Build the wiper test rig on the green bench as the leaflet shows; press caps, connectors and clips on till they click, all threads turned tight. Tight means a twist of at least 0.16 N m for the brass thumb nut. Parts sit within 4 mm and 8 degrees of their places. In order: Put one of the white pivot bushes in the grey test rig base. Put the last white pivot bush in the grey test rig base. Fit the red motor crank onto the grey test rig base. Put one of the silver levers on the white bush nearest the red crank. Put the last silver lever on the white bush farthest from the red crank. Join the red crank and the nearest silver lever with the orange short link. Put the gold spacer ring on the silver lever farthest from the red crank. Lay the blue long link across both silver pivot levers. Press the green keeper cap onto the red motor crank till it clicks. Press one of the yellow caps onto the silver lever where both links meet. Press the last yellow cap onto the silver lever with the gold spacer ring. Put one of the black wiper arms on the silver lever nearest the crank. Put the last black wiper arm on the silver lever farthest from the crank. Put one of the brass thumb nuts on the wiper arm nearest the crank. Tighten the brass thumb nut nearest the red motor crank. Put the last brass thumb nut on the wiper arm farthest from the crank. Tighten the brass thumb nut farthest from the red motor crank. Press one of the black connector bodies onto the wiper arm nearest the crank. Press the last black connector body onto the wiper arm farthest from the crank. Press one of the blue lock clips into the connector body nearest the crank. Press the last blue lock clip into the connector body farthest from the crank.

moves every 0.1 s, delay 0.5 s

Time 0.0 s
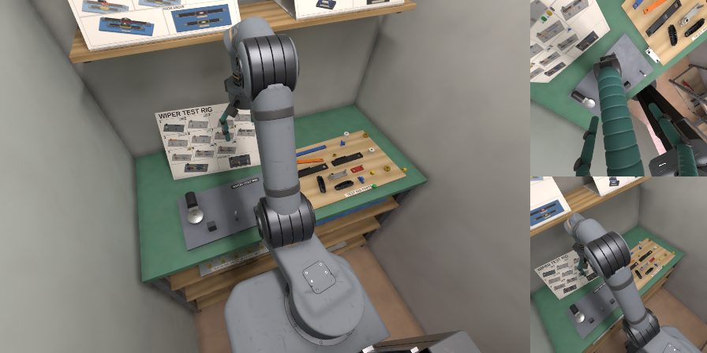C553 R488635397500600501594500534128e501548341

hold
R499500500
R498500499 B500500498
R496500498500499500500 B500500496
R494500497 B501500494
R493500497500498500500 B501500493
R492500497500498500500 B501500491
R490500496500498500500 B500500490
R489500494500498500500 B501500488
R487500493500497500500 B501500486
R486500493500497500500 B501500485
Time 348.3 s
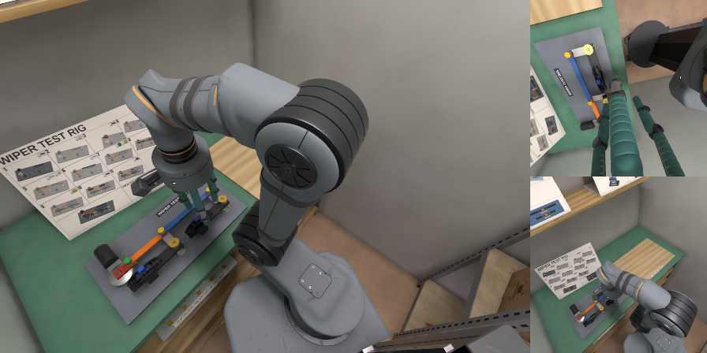C553 R463624321499600500598501482060e512539290

hold
hold
hold
hold
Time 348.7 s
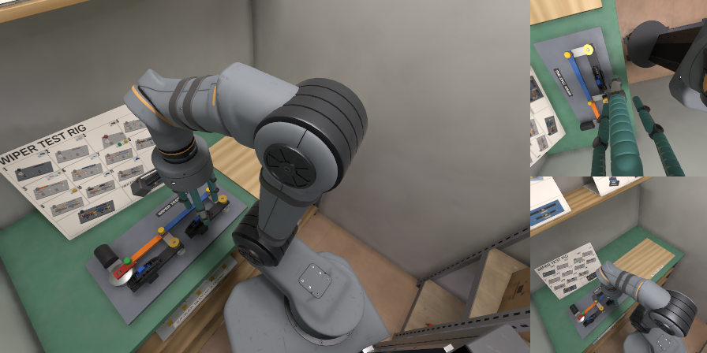C553 R463624321499600500598501482060e512539290

hold
hold
hold
hold
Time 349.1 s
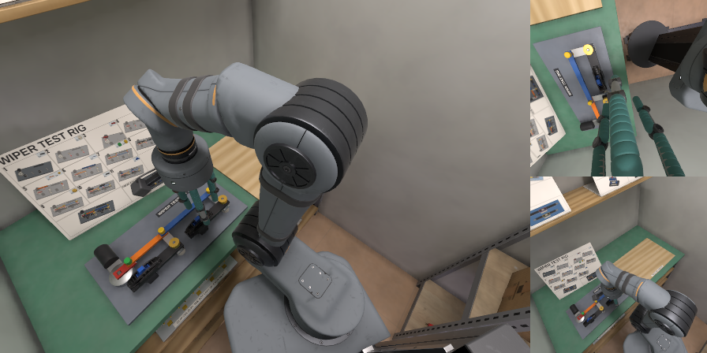C553 R463624321499600500598501482060e512539290

done
